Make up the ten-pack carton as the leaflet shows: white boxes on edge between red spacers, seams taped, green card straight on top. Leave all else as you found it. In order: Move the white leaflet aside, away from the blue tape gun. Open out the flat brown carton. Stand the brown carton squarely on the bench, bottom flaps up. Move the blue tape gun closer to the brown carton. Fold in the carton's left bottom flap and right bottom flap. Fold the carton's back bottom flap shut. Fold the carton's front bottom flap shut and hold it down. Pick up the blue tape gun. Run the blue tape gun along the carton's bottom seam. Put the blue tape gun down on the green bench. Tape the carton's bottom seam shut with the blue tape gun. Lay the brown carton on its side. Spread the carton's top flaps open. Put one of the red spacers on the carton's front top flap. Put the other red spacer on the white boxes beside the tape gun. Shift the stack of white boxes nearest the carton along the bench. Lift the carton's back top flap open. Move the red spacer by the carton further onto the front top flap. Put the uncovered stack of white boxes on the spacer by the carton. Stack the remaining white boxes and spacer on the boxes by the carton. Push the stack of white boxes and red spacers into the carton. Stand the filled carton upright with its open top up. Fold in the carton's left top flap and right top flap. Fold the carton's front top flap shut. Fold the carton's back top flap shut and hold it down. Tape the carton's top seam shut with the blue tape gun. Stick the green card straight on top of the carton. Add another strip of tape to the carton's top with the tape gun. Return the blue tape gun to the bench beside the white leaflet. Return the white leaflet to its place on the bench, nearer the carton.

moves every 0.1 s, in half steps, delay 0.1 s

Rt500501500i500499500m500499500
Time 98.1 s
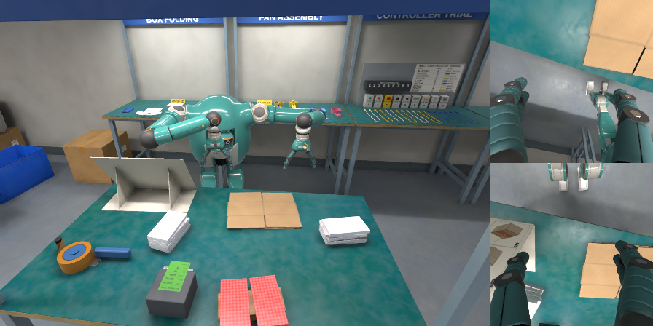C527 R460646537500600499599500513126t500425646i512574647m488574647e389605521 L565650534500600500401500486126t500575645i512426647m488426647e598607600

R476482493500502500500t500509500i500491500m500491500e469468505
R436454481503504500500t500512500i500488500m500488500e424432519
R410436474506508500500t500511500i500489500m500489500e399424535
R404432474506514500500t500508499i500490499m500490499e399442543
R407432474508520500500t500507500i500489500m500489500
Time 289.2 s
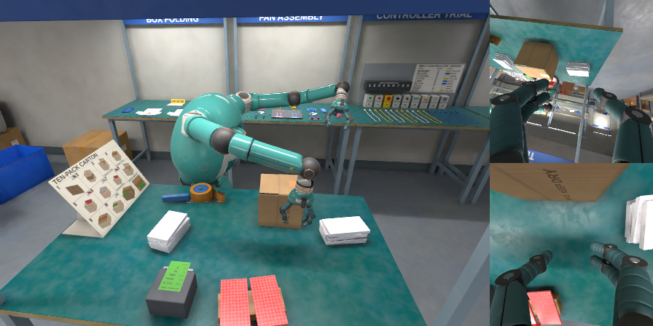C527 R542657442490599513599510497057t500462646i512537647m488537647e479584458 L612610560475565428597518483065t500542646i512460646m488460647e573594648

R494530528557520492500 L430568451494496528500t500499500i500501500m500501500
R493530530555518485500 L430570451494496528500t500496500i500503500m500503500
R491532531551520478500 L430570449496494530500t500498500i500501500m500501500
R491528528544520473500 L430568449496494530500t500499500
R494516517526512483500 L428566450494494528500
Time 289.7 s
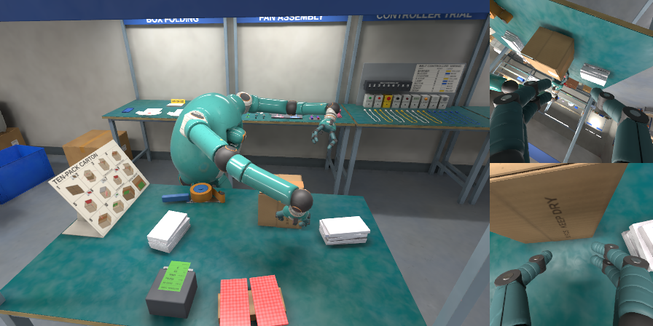C527 R541665452506579562598505483058t500462646i512537646m488537647e478602458 L592628546463553424589543486059t500538646i512462647m488462647e571610650

R497504506509504494500 L430568451494494528500
R501500501 L431568453494494528500
L432568452494494528500
R500500500500500500500 L430568449496494527500
L428566450496496527500
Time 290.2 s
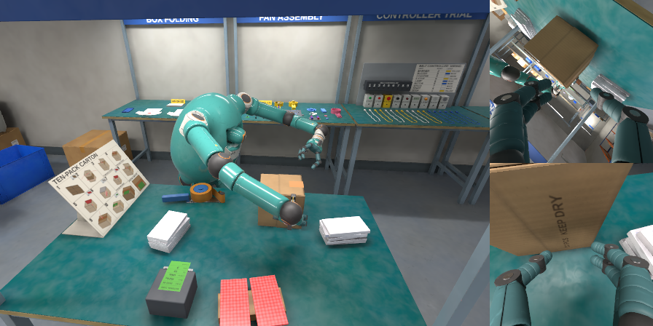C527 R541666454515570570598500478058t500462646i512537646m488537647e474606456 L573647532455537419575565488059t500538646i512462647m488462647e566627646

R500500500 L430568451494494528500
L432568452496494530500
L430568451497494528500
L434562453496494524500
L458538471497496514500
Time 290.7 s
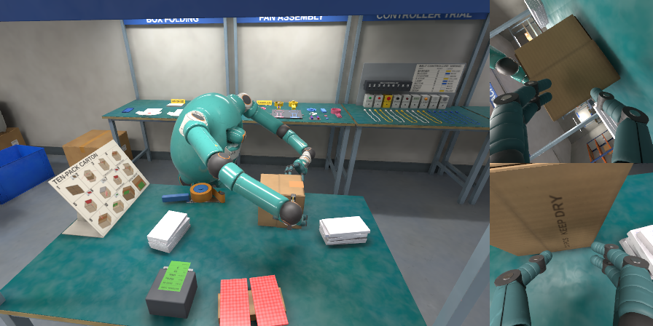C527 R541666454516570570598500478058t500462646i512537646m488537647e473606456 L553665518451521415555583489059t500538646i512462647m488462647e557645637

hold
L501500501500500500500
hold
R500500503 L500500497
R501500516 L500498486
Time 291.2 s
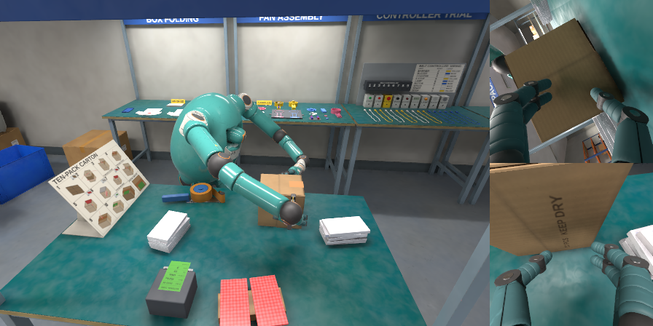C527 R541666454516570570598500478058t500462646i512537646m488537647e473606456 L547670514452516414550586488059t500538646i512462647m488462647e553650634

R504498530 L500494472
R504496535503500500500 L499492465501500501500
R503496534 L499492465503500500500
R503500531 L497494475t500501500
R507498527t500498500 L494494483
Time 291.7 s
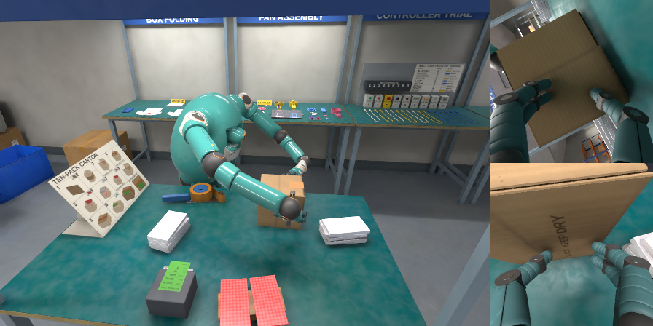C527 R541666458516571569597500477058t500463645i512539646m488537647e469604454 L548669509451517414550586489059t500537645i512462647m488461646e554649629

R508500520504496499500t500497500i500497501 L493496490t500503501
R507500516t500496500 L494496494m500502502
Lt500503501m500502502
R503500511t500496501i500497501 L496498493
hold
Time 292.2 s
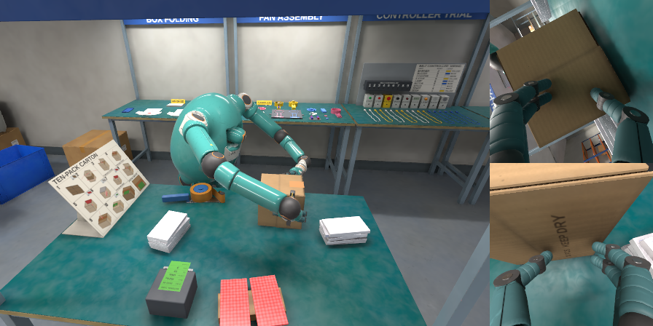C527 R541666458517570569597500477058t500462645i512539646m488537647e469604454 L548669509452517414550586489059t500538645i512462647m488462646e554649630

hold
Ri500498501
Lt500503501
R503498514 L499496493501500499500
R501486513500500492500 L499484493500502492500
R501472513500502483500 L499470493497504483500
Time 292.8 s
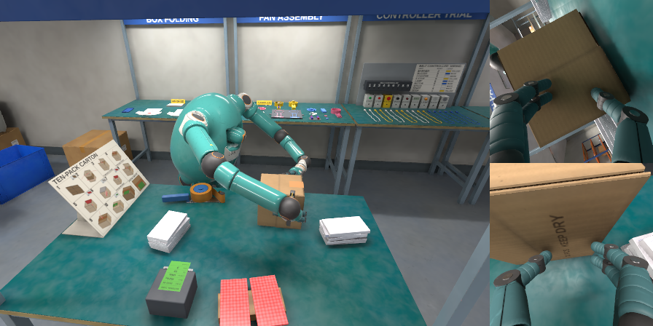C527 R541665458518570569597499477059t500461646i512537647m488537647e468604453 L547668510451518415551586489059t500539646i512462647m488463647e554648630

R500464511500502477500i500499501 L496464493496504479500t500502500
R500466511499500476500 L494466494497502477500m500499501
R499466513499498476500i500501500 L494464494496500476500m500498501
R499464513499498473500 L493464496496500473500t500501500
R496466513499500473500 L493466496497502472500
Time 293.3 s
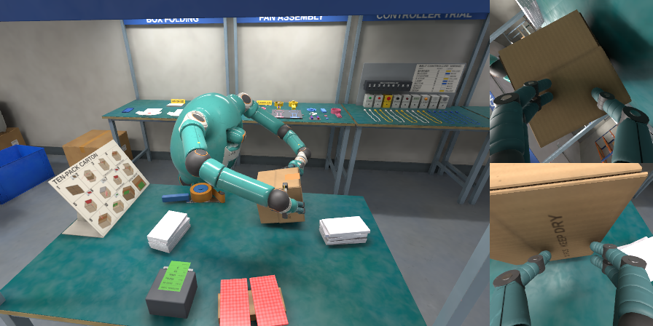C527 R540656458533567567594477476059t500460646i512536647m488537647e456599449 L547659510454524415567573485060t500540646i512462647m488464647e559642632

R493468513497500472500i500502500 L493468496497502472500m500498501
R493470513499500470500t500499500 L492470497496500470500t500501500m500497501
R493470513497500469500 L492470497495500469500
R491472514499500467500i500503500 L492474497495500469500m500498500
R491476514499500467500t500500501 L489476497496500467500m500498500
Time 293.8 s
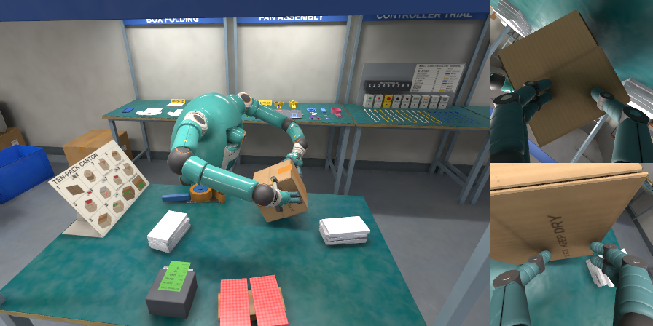C527 R538647459551558564584451477060t500460645i512536647m488537647e441596447 L546651510461533414584551481060t500539646i512462647m488462647e565631635

R490480513497500466500 L487478499495502466500t500501500
R489482514497500466500t500501500i500503500 L487480499495502466500
R489486514497500466500 L487486499495500466500
R490488515497500463500 L489488497495502466500
R491492514497502463500t500501500 L490492499495502466500
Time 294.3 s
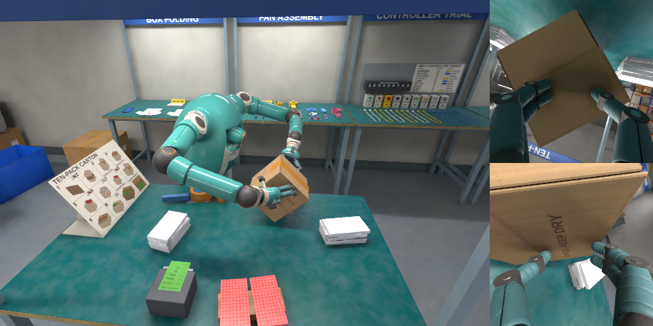C527 R535642461567542561565426480061t500460645i512538646m488537647e429596447 L544646511472539412595521478060t500539645i512462647m488462646e570619636

R490496513497502466500 L487494499493500465500
R489502514497500466500 L487500499495500466500
R490504513499500465500t500502500 L489504497495502466500
R491510511499500465500i500500501 L490508496495502466500m500499501
R493512510497500466500 L490510496493500467500
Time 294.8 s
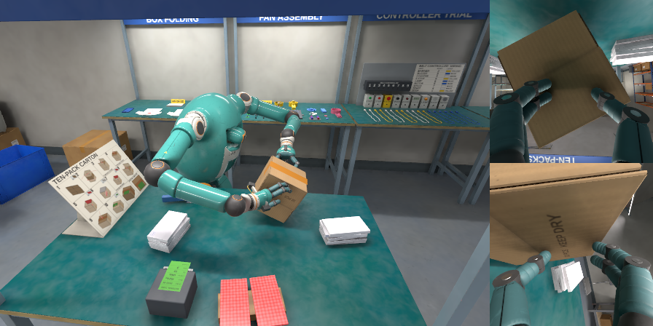C527 R532642462578522559538409484061t500460645i512539646m488537647e418610450 L542646512484542411597488477060t500539645i512462647m488462646e570621637

R494516511497500466500i500499501 L492516497495500469500
R494520511499500467500t500503500 L493518496495500469500
R496522510497500469500i500498500 L494520494493502470500
R497524508499500470500t500503501 L496522496495502472500
R499526510499500473500 L496524496496500473500
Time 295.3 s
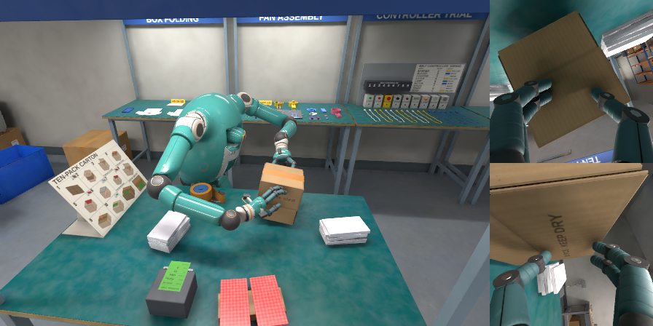C527 R530647462582501557509401489061t500461645i512539647m488537647e415628456 L540650512495540409589460477060t500539645i512462647m488462647e566630637

R500524508499500476500i500497499 L497522494494500477500
R500516508500498483500 L497514494497500486500t500500501
Rt500503500
Ri500499500
Ri500501500
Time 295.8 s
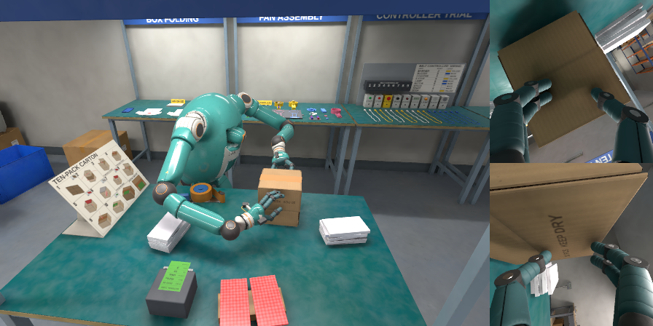C527 R530651462582491557495400491059t500461646i512537646m488537647e417639461 L540654512501539408582448479060t500539646i512462647m488462647e563635637

R501500510t500504499i500501500 L497502494
R501506510 L497508494t500500499
R501510510 L497514494
R503512509 L497514494
R503508509t500502500 L497510494
R501504510 L500506494m500500501
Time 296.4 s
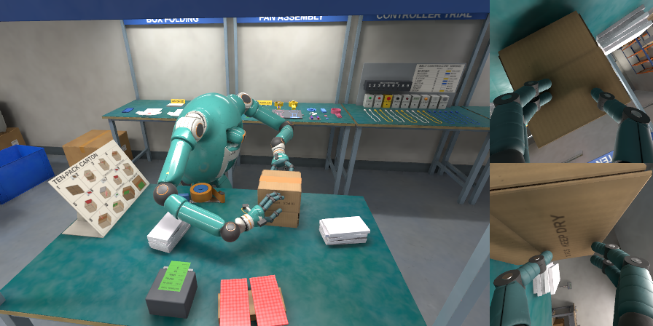C527 R530653462582491557495400492058t500462645i512538646m488537647e417640462 L540656512500539408582448478060t500539645i512462647m488462647e562637637

L500504494t500500501
Rt500501500
hold
R503498509t500497501i500503500m500504500 L499502496t500503500i500497500m500496500
R500496500t500496501i500504500 L500498506m500495500
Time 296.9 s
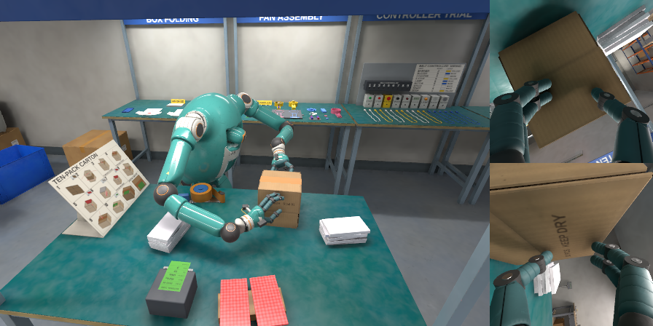C527 R530654462582491557495400491058t500462645i512538646m488537647e417640462 L540656512500539408582448478060t500539646i512462647m488462647e562637637

R499494490t500496501 L501496516t500504500e494506517
R497494477i500502500e508506503 L506494523t500502500m500497500e493508524
R496494476t500499500e508510503 L504494524m500500499
R497498486 Lm500501500
Ri500499500 L501498504t500499500
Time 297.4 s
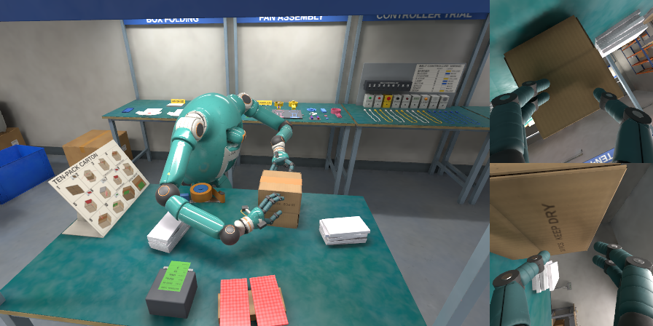C527 R529652458581490558495401490066t500458646i512541646m488541647e419641462 L541655517501539408583448479067t500543645i512460647m488458647e561638642

hold
hold
R500456500e490498501 L500462500e499502496
R500412500e486496503 L500424500e510484490
R500398500e490496501 L499408501e524460485
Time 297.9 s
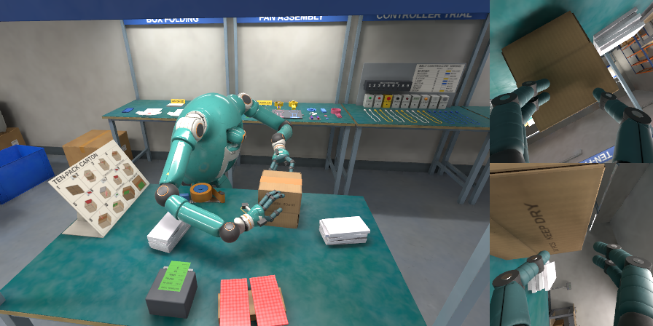C527 R529642458581490558495401490066t500458646i512541646m488541647e418641462 L541646517500538408582448479066t500542645i512460647m488459647e562636641

R500408500e497500500 L500412500e528450483
R500444500e500502500 L499412499e528446480
R500482500e501502501 L499416499e524446482
L500448500e516466490
Le504488499
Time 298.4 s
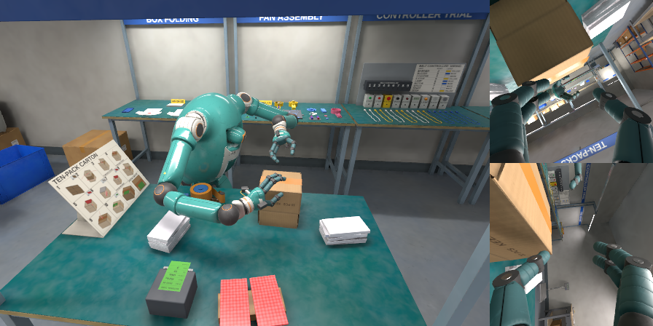C527 R529630458581490558495401490066t500458646i512541646m488541647e417641463 L541625517501538408583448479066t500542645i512460647m488459647e568625637

R500500500
hold
hold
hold
B500501499
B500502497
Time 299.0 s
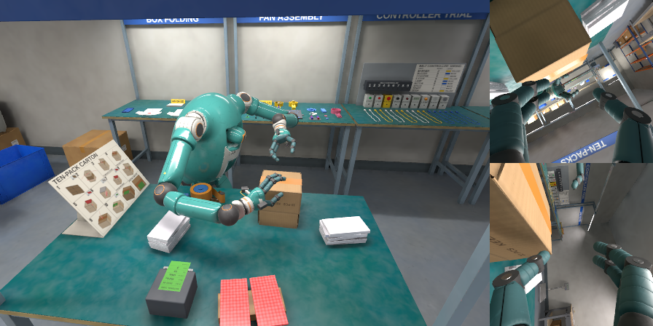C527 R529630458581490558495401490066t500458646i512541646m488541647e417641463 L541625517500538408583448479066t500542645i512460647m488459647e569623637

B500504493
B501507490
B501510486
B501512483
B502514480
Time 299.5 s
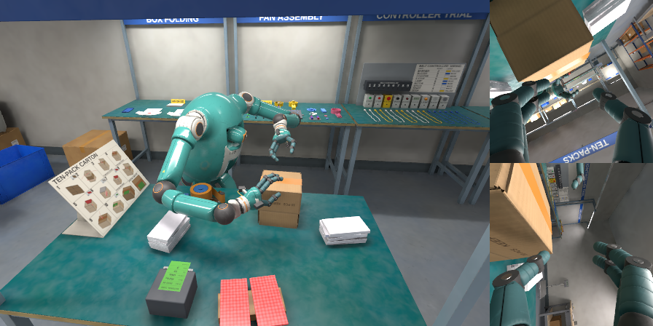C527 R526630458583490555495401490066t500458646i512541646m488541647e415641466 L540625516497538408582448476066t500542645i512460647m488459647e572623636

B502516476
B502518473
B502520470
B503522467
B503524464
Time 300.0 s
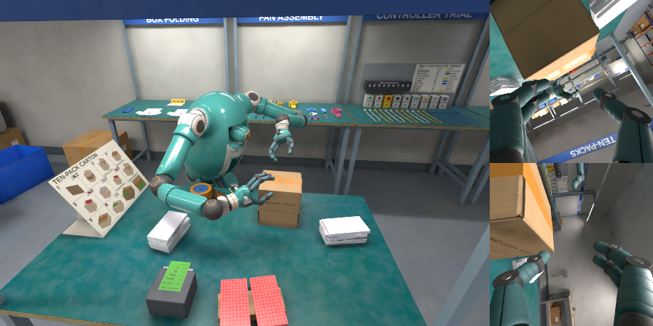C527 R518630459588490546494401491066t500458646i512541646m488541647e409641478 L538625516488538409579448467066t500542645i512460647m488459647e581623631

B503526462
B503528459
B504529456
B504531454
B504532452
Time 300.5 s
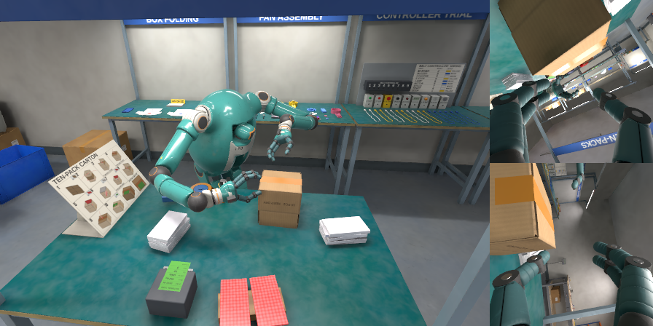C527 R506630462594490531492401492066t500458646i512541646m488541647e402641497 L535625515473538412573448455066t500542645i512460647m488459647e595623623

B505533450
B505535448
B505536448
B505537446
B505537444
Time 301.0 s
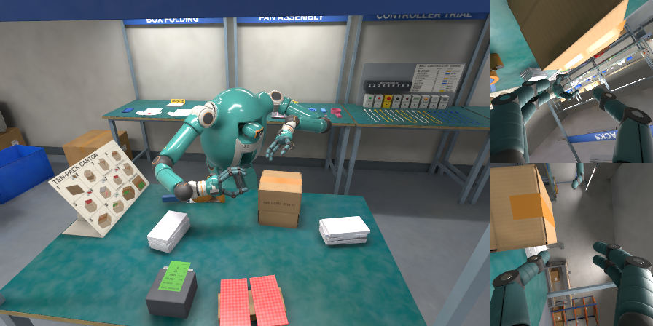C527 R492630469599490512491401494066t500458646i512541646m488541647e397641524 L531625515457538419563448442066t500542645i512460647m488459647e611623609

B505538443
B506539443
B506539443
B506539441
B505539441
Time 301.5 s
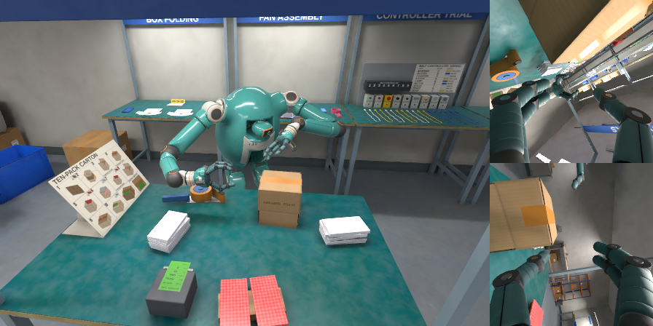C527 R479630480599490490490401496066t500458646i512541646m488541647e398641554 L527625516440538430548448430066t500542645i512460647m488459647e625623590

B505539441
B506539442
B506538443
B505538444
B505537445
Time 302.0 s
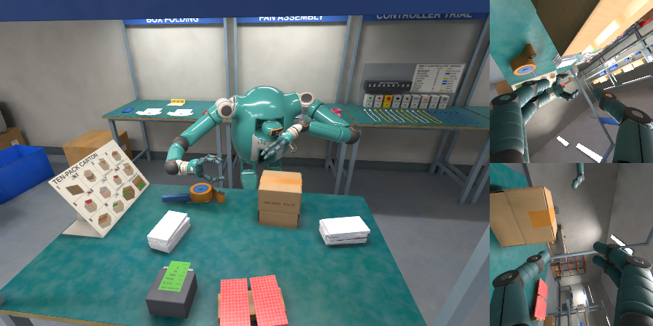C527 R468630493594490468489401498066t500458646i512541646m488541647e405641584 L523625518425538446531448421066t500542645i512460647m488459647e635623568

B505536446
B505536446
B505535448
B505534449
B504532452
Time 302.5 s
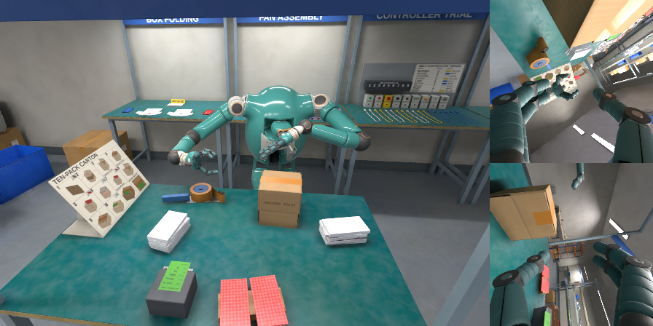C527 R460630508586490449489401500066t500458646i512541646m488541647e418641609 L519625520416538462514448416066t500542645i512460647m488459647e640623546

B504531454
B504530456
B503528459
B503526461
B503524463
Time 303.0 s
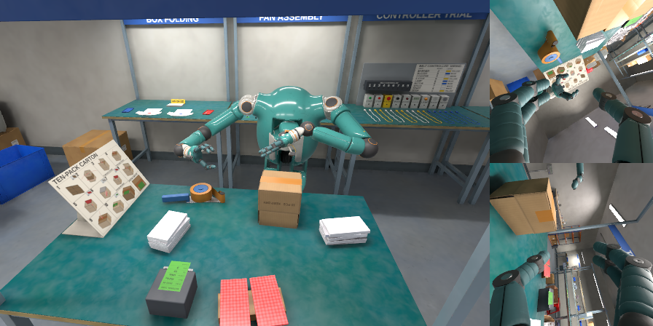C527 R457630520576490435489401502066t500458646i512541646m488541647e433641628 L517625523411538477500448415066t500542645i512460647m488459647e640623527

B503523466
B503521470
B502518473
B501516476
B501514479
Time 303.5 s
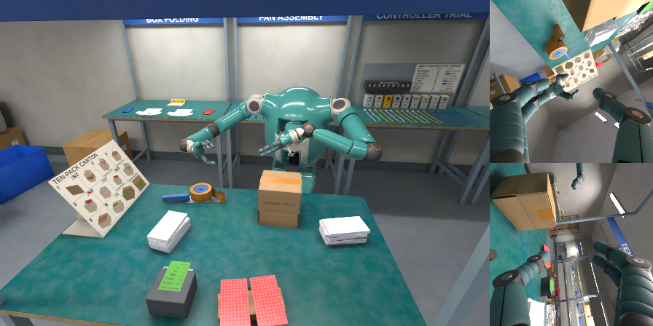C527 R455630530567490427490401504066t500458646i512541646m488541647e445641640 L516625525408538488489448415066t500542645i512460647m488459647e638623514

B501512482
B501510486
B501507490
B501505493
B500503496
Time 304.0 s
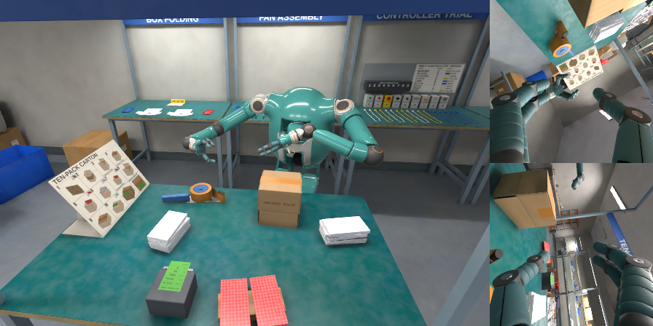C527 R455630534563490423490401504066t500458646i512541646m488541647e452641646 L515625526408538493485448416066t500542645i512460647m488459647e637623507

hold
hold
hold
hold
hold
hold
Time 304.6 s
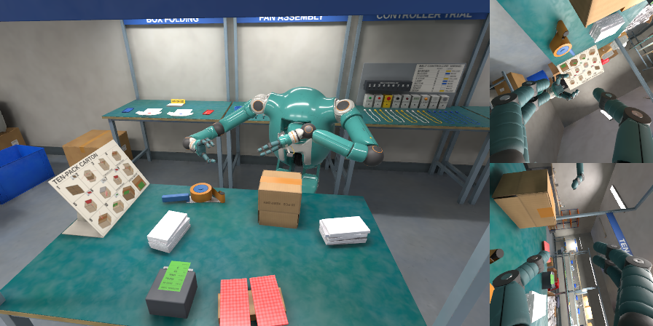C527 R455630535563490423490401504066t500458646i512541646m488541647e453641646 L515625526408538494484448416066t500542645i512460647m488459647e636623506

R500508500e511526492 L500508500e493538510
R500528500501500499500e533574476 L499526501501500499500e476606530
R501546499e543606463 L499546501e463650542
R501550499501500499500e541608459 L500550500e457650545
R500544500500500500500e534594461 L500544500499500501500e457628542
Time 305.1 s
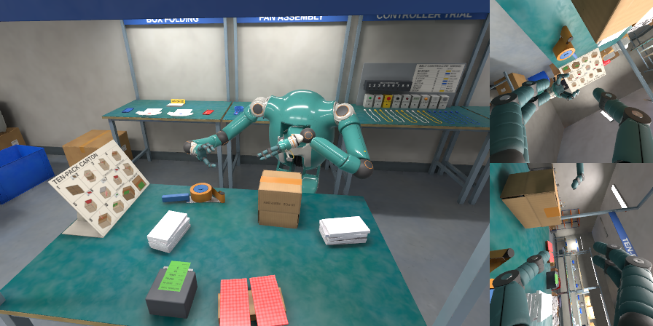C527 R455638534563491423489401503066t500458646i512541646m488541647e459655642 L515633526408539494484449415066t500542645i512460647m488459647e632643512

R499536501e527580465 L500536500e459606538
R500524500499500501500e519568468 L500526500499500501500e457586528
R500506500496500501500e513550470 Le457560520
R500496500e507524479 L500498500499500501500e472530514
Re503504492
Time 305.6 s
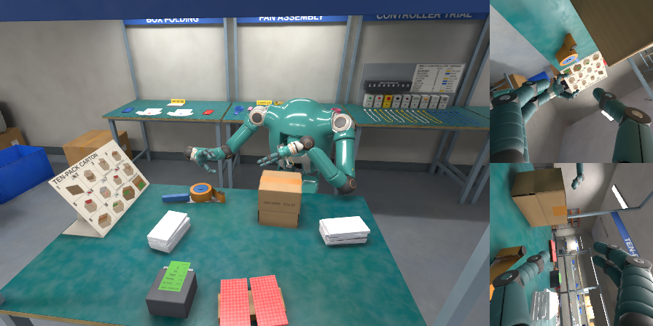C527 R455645535563490423490401505066t500458646i512541646m488541647e466675632 L515640526408539494484448416066t500542645i512460647m488459647e621670521

hold
hold
L503500494503500497500
L523488466513496485500
L546476432523494472500
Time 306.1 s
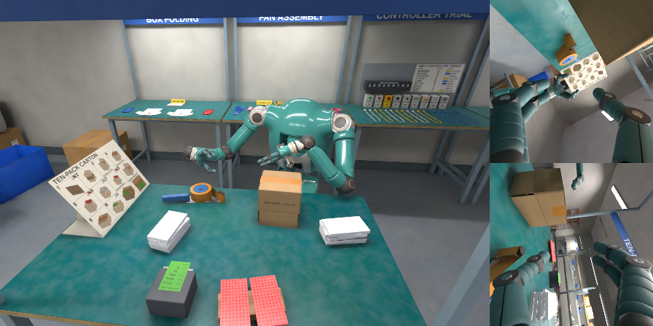C527 R455644535563490423490401505066t500458646i512541646m488541647e466676631 L516639525409541494483450415066t500542645i512460647m488459647e619671521

L557470418527494468500
L557470418528494466500
L554472418530492465500
L554476415530492465500
L553490414528494466500e527420459
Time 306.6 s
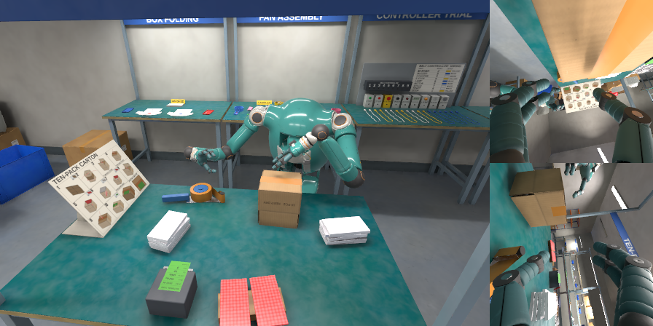C527 R455644535563490423490401505066t500458646i512541646m488541647e466676632 L532632503426567504478481404066t500542645i512460647m488459647e621652507

L550500414527494468500e544412462
L541510428521494473500e538428473
L530518448516496482500e528452486
L514530472509498492500e520486497
L504534490
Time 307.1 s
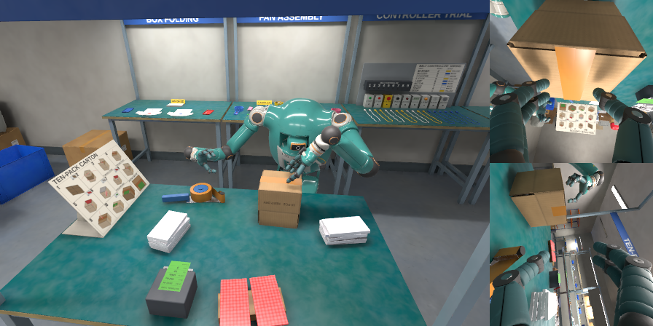C527 R455644535563490423490401505066t500458646i512541646m488541647e466676632 L543634484443581517481507402066t500542645i512460647m488459647e630633499

L500524500
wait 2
L500508500499500499500
L500510500i500499501
L500512500
hold
L499514499t500501500i500499501
hold
Li500499501
